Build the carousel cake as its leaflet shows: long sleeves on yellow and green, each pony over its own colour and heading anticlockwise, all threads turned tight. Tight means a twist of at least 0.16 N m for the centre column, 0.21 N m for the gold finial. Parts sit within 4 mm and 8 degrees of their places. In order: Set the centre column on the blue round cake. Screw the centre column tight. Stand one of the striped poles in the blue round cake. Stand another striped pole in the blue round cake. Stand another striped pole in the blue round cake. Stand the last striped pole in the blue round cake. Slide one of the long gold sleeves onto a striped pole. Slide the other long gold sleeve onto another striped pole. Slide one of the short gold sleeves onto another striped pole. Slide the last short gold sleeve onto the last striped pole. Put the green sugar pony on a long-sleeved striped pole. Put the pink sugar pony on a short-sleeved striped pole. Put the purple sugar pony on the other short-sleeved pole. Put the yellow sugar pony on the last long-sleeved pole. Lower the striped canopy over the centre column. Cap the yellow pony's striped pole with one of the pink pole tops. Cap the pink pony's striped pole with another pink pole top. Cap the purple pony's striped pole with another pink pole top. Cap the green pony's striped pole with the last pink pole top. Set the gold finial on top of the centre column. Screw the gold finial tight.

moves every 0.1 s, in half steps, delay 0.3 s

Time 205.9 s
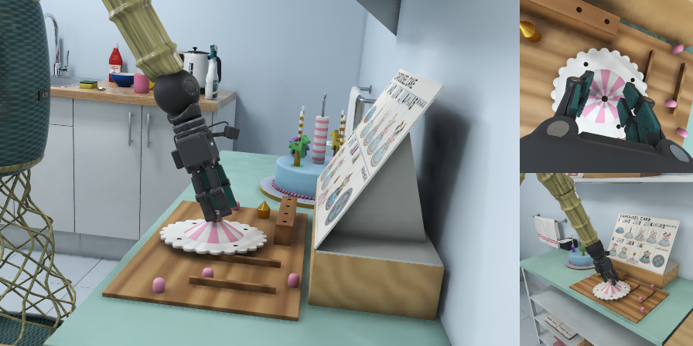C514 R490581498540591490489494401052e398429502

R500496502
R500480502e475500472
R500460500e457496459
R498450500
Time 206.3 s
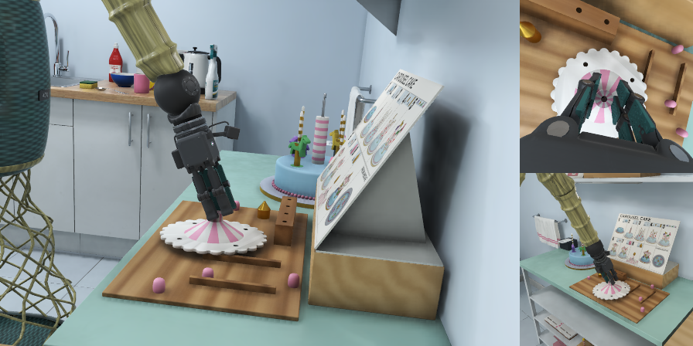C514 R490581498540591490489494401030e398429501

R498452502
R500464504
R502474502
R500486498
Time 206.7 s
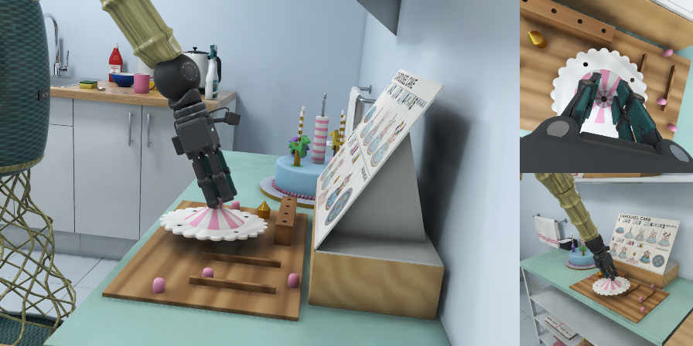C514 R490573498540591490489494401030e391428495

hold
hold
hold
R512482524
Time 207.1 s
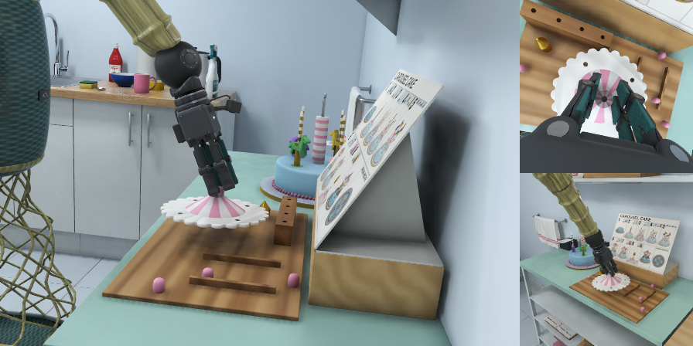C514 R490569498540591490489494401030e386427492

R527466547e504496510
R537452565e508494514
R543446575502498500500e512490522
R546442579e515490528
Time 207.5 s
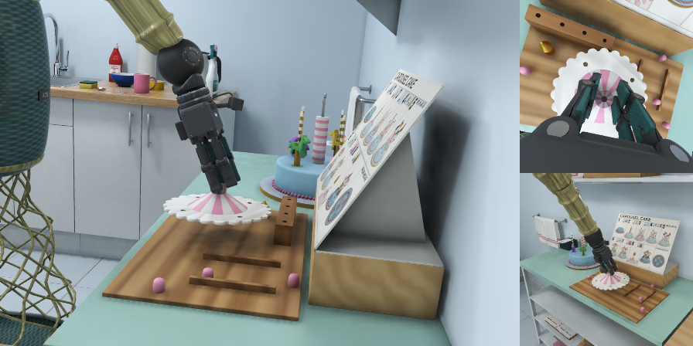C514 R492566501540591490489494401030e386427493

R546442581e515492530
R548442579502500500500
R546442579
R546442579502498498500
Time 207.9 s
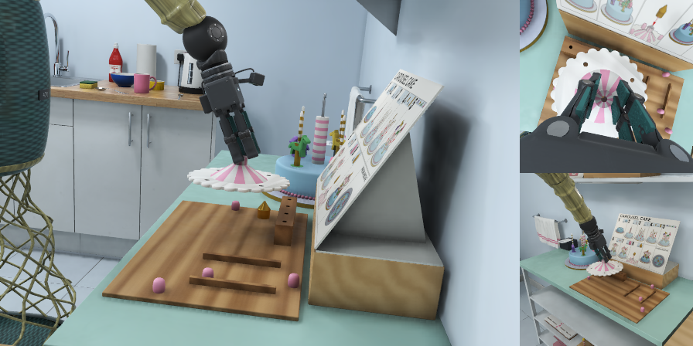C514 R503553519540591491489495401030e389425499

R548442579502498498500e521496534
R546442579e525500532
R546442579502500500500
R548442579
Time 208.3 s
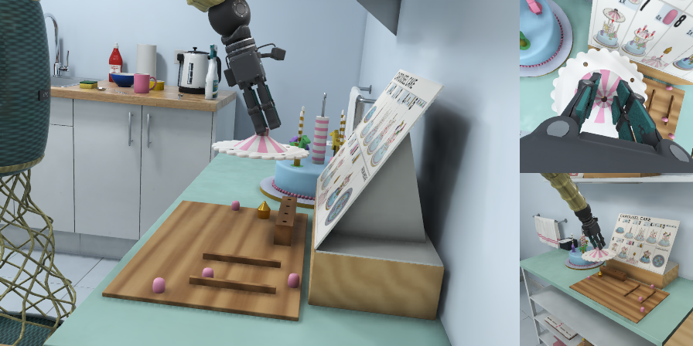C514 R512543534540591492490496401030e393423506

R546442579502498498500
R546442579
R546444579502500500500e531506543
R548446581502500500500e533510543
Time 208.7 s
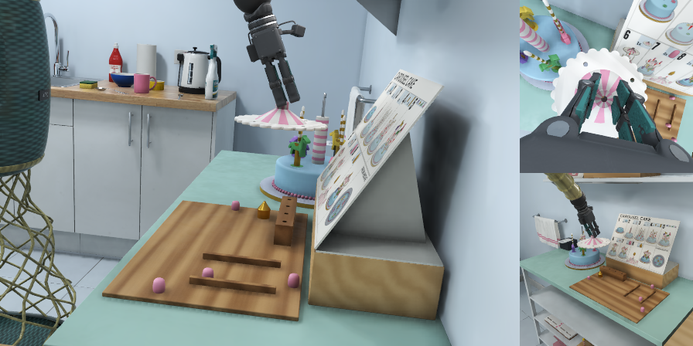C514 R524529554540592493490497401030e400422517

R550450581502498498500e533510549
R550460585502498498500e539512557
R552470589e543518563
R554486591502500498500e547526567
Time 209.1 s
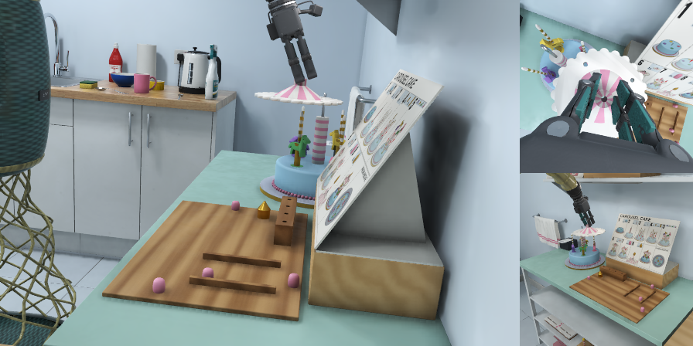C514 R533518569539592494490498400030e405423525

R552494591e547530567
R546496579502500498500
R535498561
R519510536
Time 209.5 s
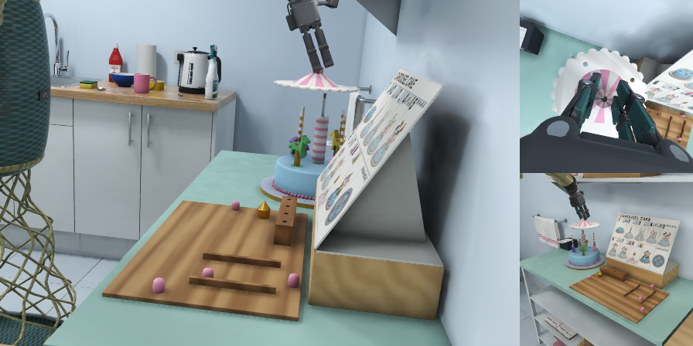C514 R544513588539592496491499400030e415428539

R506518512
R500512500
hold
R498498500
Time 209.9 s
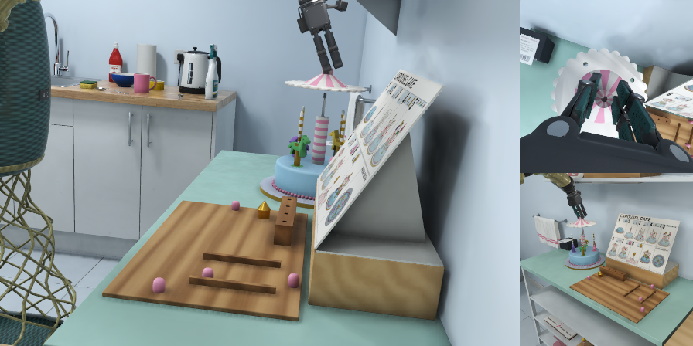C514 R551515600540592496490500400030e422433550

hold
R500500500
R500502500
R500504500
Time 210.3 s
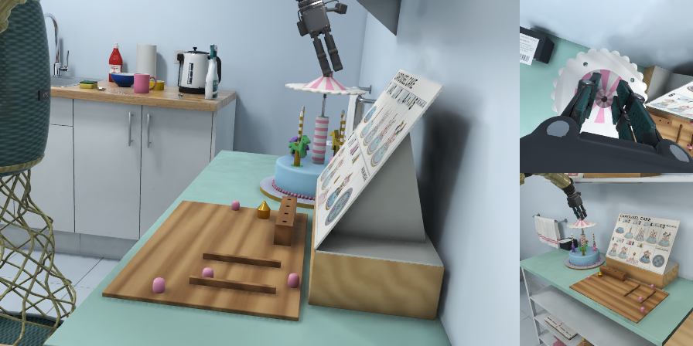C514 R551516600540591496491500400030e423434550

R500506500
R500508500
R498510500
R498510500
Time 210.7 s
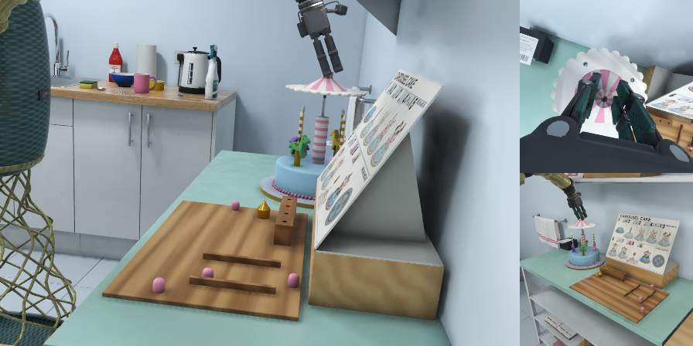C514 R551517600540591496491500400030e423434550

R500510500
R500512500
R498522500
R498534500
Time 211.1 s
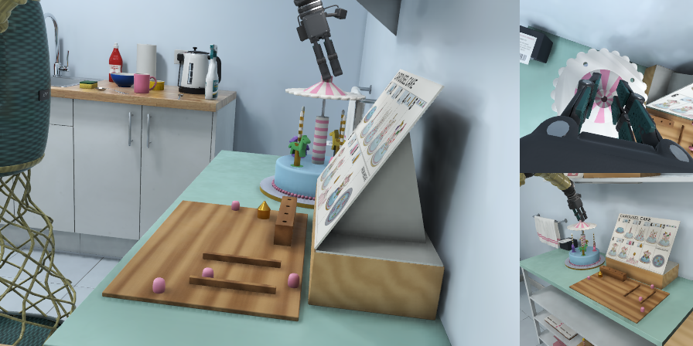C514 R551519599540591496491500400030e423434550

R498538502e512514494
R500534502e512514494
R500528500e508510498
R498522500e506506502
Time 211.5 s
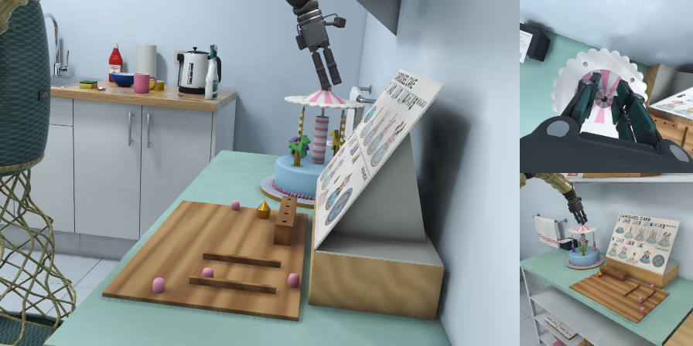C514 R551525599540591496491500400030e424435550

R498518502e504504502
R498516502e504504502
R500510500e502504500
Re500502500
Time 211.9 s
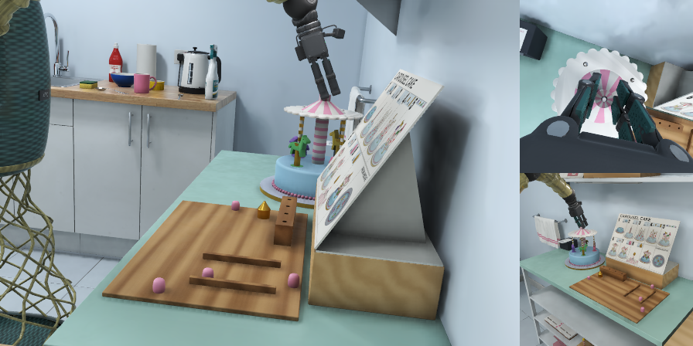C514 R551532599540592496491500400030e426438550

hold
hold
R500502500500500500513
hold
hold
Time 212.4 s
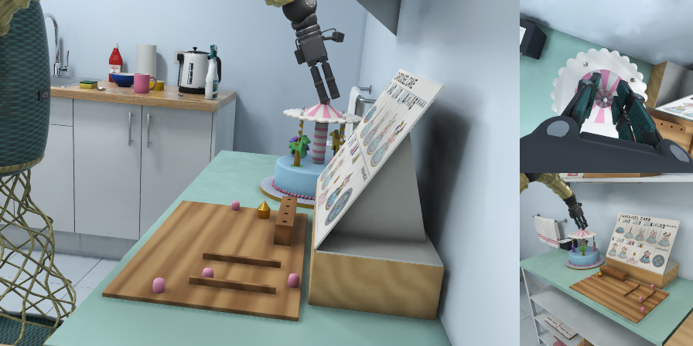C514 R551533600540591496491500400030e427439550

hold
R498494500
R498472498500498500500
R494450494500496502500
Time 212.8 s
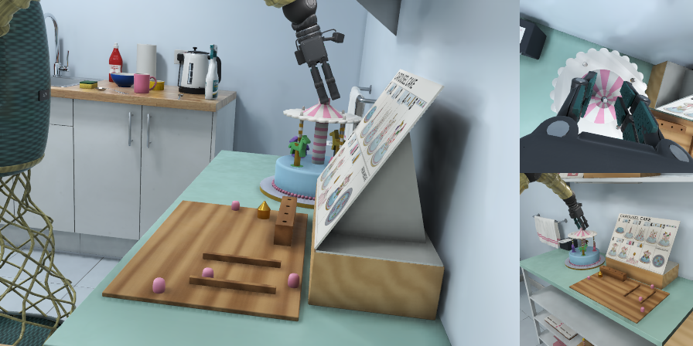C514 R551534599540592496491500400043e427439550

R471458473500488502500
R449486451500478502500
R435516433500472502500
R431538429500470504500
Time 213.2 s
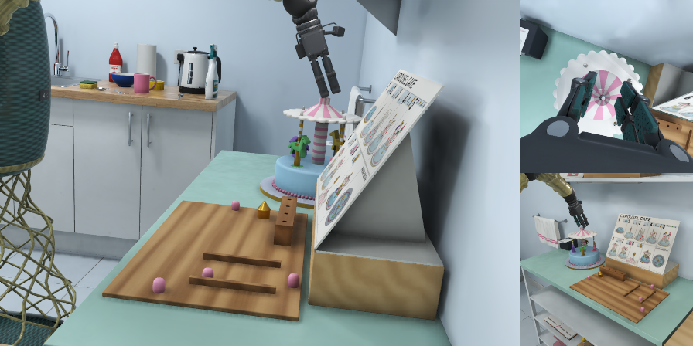C514 R551528599540592497492500400043e425437548

R433552431500470504500e468508389
R433558433500470504500e472518391
R435562433500472504500e472522399
R437564437500474504500e474528408
